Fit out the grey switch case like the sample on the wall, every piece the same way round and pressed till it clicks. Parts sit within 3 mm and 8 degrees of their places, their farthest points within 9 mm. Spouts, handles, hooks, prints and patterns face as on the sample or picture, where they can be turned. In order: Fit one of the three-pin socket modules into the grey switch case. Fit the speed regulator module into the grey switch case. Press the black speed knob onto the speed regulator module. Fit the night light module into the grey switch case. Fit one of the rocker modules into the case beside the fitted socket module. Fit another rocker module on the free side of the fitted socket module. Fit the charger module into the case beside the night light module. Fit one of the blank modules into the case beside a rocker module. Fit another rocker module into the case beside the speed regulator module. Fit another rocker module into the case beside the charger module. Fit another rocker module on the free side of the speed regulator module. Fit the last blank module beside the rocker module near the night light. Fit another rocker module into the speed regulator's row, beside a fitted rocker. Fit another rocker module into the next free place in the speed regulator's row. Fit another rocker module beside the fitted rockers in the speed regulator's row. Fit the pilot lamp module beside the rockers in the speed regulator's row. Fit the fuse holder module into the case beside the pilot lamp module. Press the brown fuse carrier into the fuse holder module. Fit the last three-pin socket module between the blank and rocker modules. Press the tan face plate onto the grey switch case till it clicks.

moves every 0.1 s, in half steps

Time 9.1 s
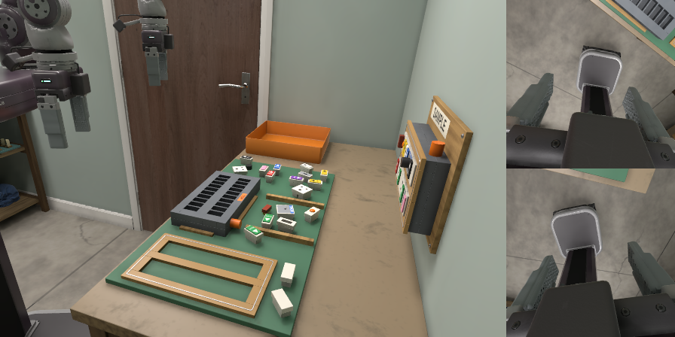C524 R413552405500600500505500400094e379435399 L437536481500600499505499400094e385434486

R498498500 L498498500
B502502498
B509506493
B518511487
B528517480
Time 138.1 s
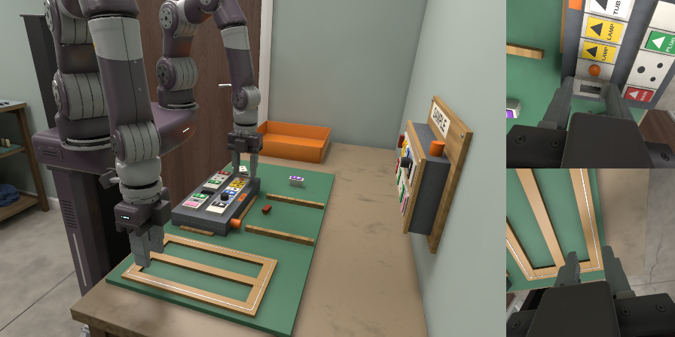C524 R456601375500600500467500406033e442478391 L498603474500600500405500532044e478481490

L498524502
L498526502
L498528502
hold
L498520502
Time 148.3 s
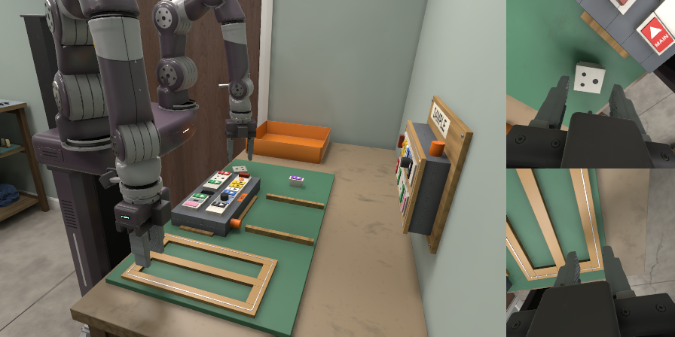C524 R456601375500600500467500406033e442478391 L493601500500600500402500481055e476477507

L496504512
hold
hold
hold
hold
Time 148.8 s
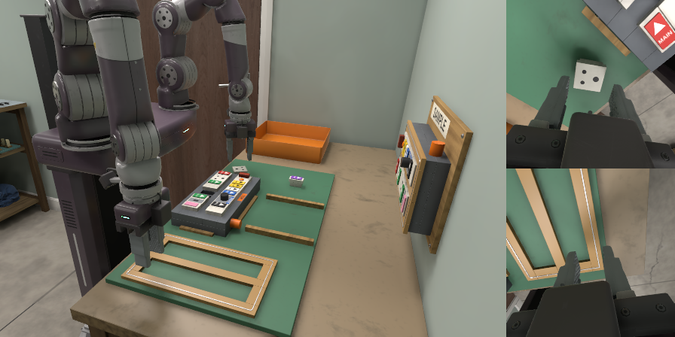C524 R456601375500600500467500406033e442478391 L493602502500600500402500480055e476477507

L500500500
hold
L500500500
hold
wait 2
L500504502
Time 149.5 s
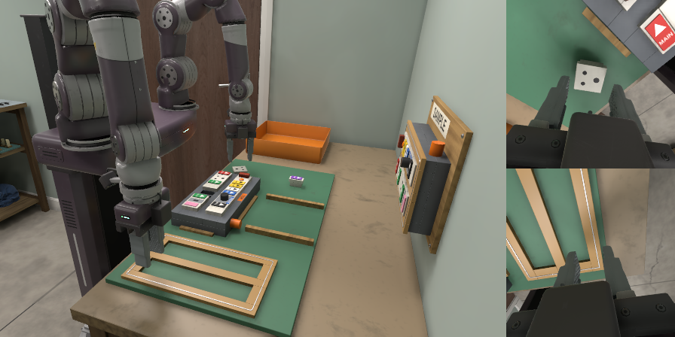C524 R456601375500600500467500406033e442478391 L493602501500600500402500480055e476477507

L499510504500498500500
L499520504
L499530504
L500534502
Re500500498 L500532502e513530496
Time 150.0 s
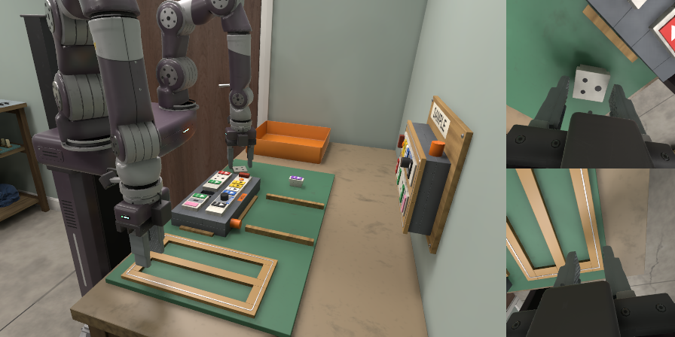C524 R456601375500600500467500406033e442478391 L494609502500600500402500479055e482482506

Re501500496 L498522502e500524498
Re501500496 L498512502500500500460e496514499
L498504500500500500460
L498502502500500500460
L498502502500500500490
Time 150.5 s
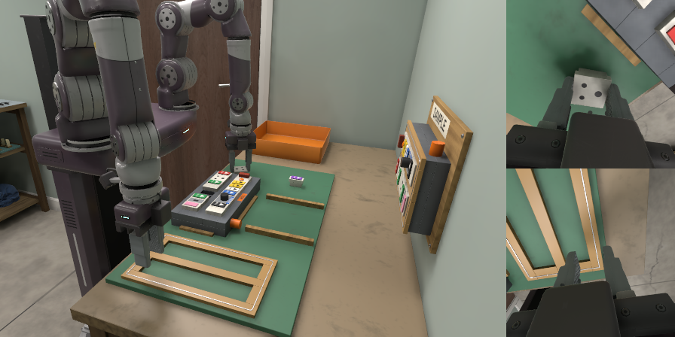C524 R456601375500600500467500406033e442478390 L494611502500600500402500479044e482486506

L500500502500500500490
L498490502500500500490
L498472502
L498440500500496500500
Re500500500 L497416495500492500500e450432510
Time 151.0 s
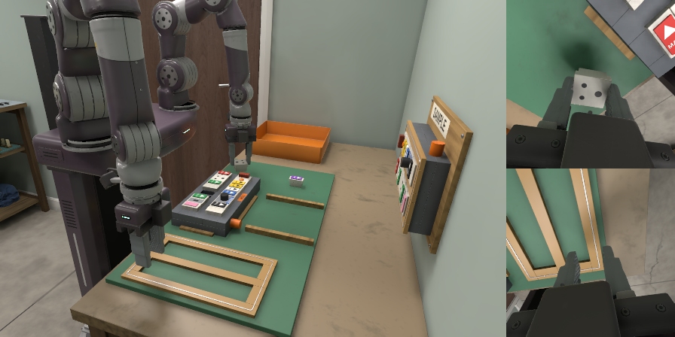C524 R456601375500600500467500406033e442478390 L494603502500600500403500477044e477480507

R498498502e500500502 L492422485500480500500e462436500
Re495502507 L490446474500464500500e469456491
L486472461500446502500
L483490453500434502500
L480498446500428500500
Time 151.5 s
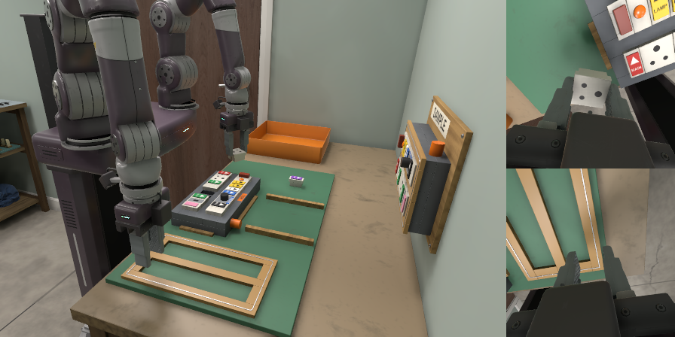C524 R456601375500600500467500406033e442478391 L490593492500600501422501438044e468471505

L478500446498426500500
L478500446498424500500
L478500448498424500500
L478500446498426500500
L478498446498426500500
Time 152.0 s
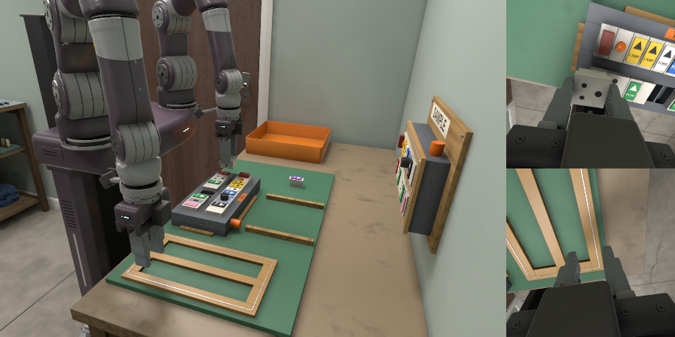C524 R456601375500600500467500406033e442478391 L485593478501600501480501402044e465471497

L476498448498426500500
L476500448498426500500
L476500448498424502500
L476500448498424502500
L474500447498426500500
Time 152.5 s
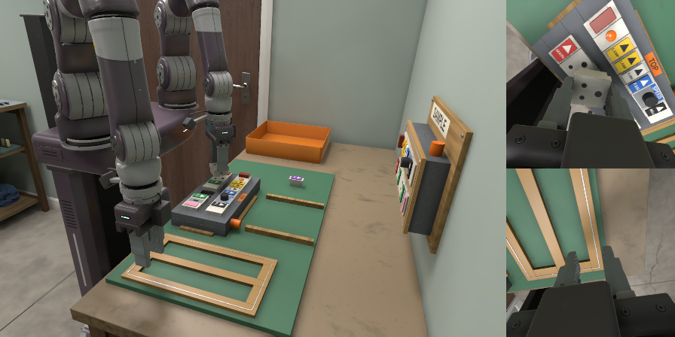C524 R456601375500600500467500406033e442478391 L479593464500600501547501412044e462473489

L474500447498426500500
L474498447498426500500
L476500450498428500500
L478504458498436500500
L481506467498448500500
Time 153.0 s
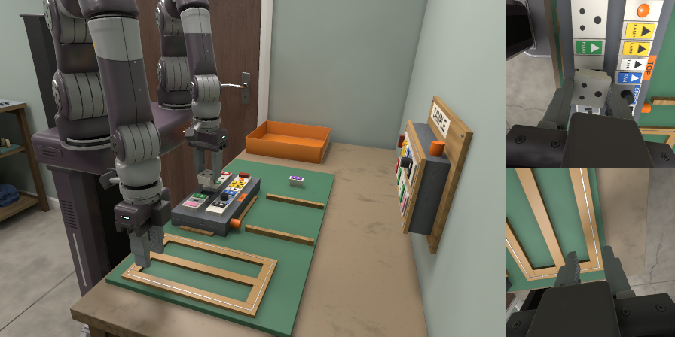C524 R456601375500600500467500406033e442478391 L472593451500600501590500456044e459475482

L487506478498466500500
L493504491498484500500
hold
L498498502500498500500
hold
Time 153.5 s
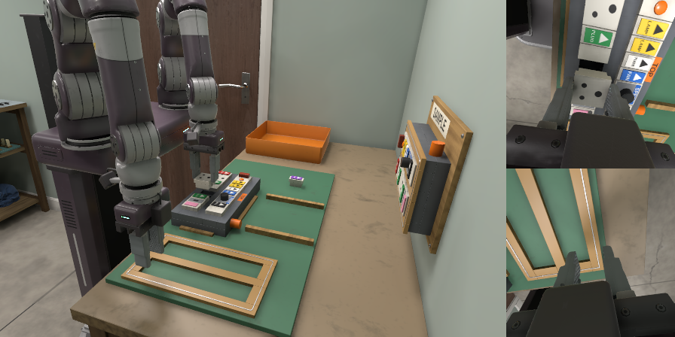C524 R456601375500600500467500406033e442478391 L471594449500600500595500467044e458476479

hold
R500502502 L499506506
R500508500 L499512508
R500518500 L499518508
R500528498 L499522504
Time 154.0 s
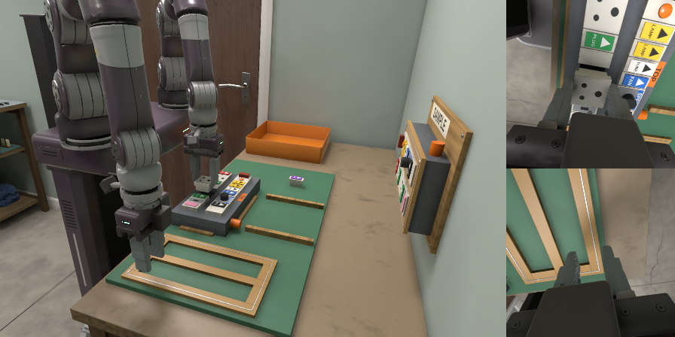C524 R456604375500600500467500406033e443480390 L471597449500600500594500467044e459478478

R500534498 L500524502
R500536500 L500522502
R500534502498500500500 L500522502
R500530502 L500522502
R500522502 L499522504
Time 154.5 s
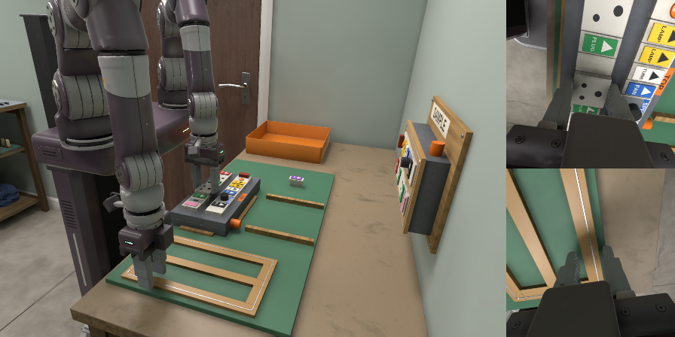C524 R456614374500600500467500406033e447488385 L471604449500600500594500467044e461482474

R500512502500500500467 L497526504
L497524504
L497526504
L499522504
hold
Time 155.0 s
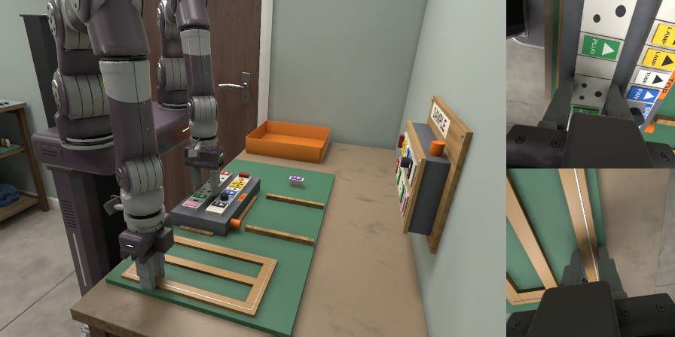C524 R456615374500600500467500406022e448490384 L471605449501600499594499467044e461484473

L499508504
L499500504
L497496504
hold
hold
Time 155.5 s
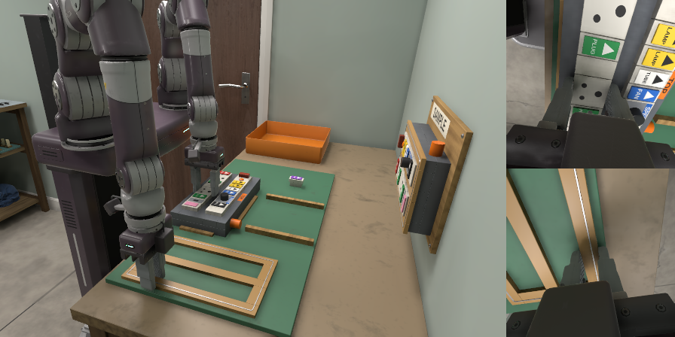C524 R456615374500600500467500406022e448489384 L471605449501600500594499467044e461483473

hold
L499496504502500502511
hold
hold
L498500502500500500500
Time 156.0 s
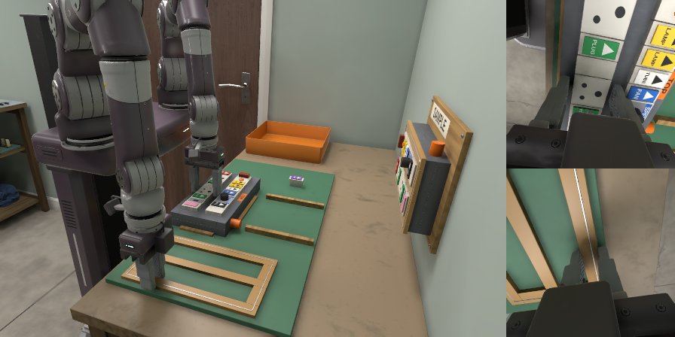C524 R456615374500600500467500406022e448490384 L471605450500600500594500467055e461483473

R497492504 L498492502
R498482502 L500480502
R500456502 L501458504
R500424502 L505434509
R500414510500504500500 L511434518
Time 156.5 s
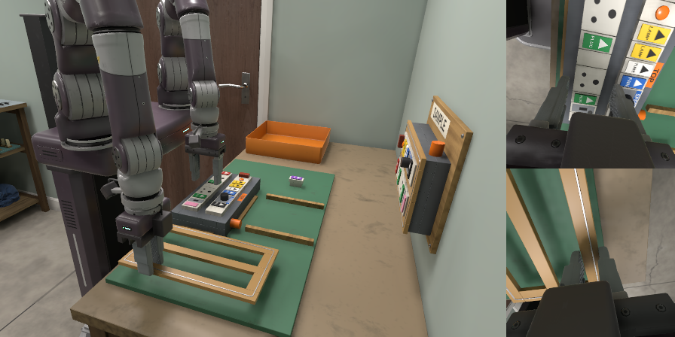C524 R456603374500600500467500406023e444482388 L472595450500600500594500467055e459477479

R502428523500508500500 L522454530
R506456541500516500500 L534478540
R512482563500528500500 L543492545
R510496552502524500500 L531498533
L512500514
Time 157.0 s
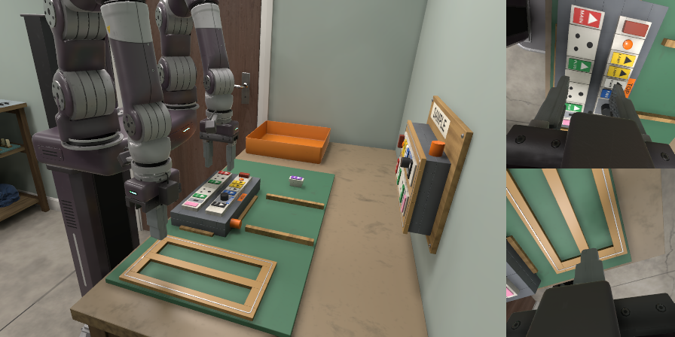C524 R458596385500600500452500413000e441473400 L480590459499600500594501467055e462472487

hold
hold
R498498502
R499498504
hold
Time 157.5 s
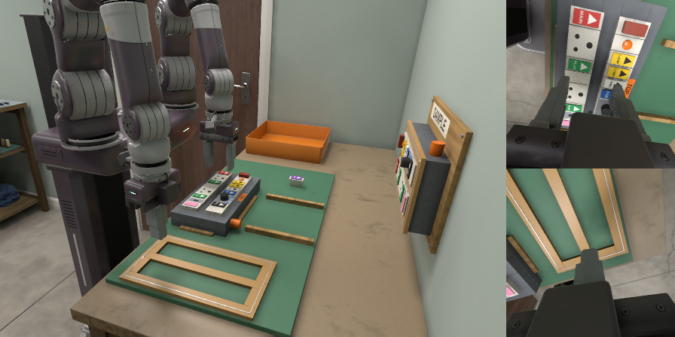C524 R458596385500600500452500413000e441473400 L480590459500600500594500467055e462473487

R500498502500500500533 L499498504500500500539
R498498500 L503498507
R498500498498498500500 L512498514
R499504492498496500500 L529500535
R500506488500494500500 L549500558
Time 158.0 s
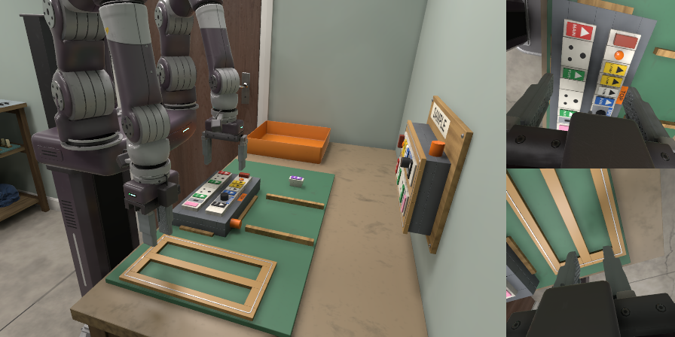C524 R458596383500600500453500412033e441473399 L485590464499600500594501467094e464472489

R499508484500492500500 L567498577
R499508480500492500500 L577498589
R499508478500492500500 L582498594500500498500
R499510478500490500500 L584500596
R500510476498490500500 L584500596
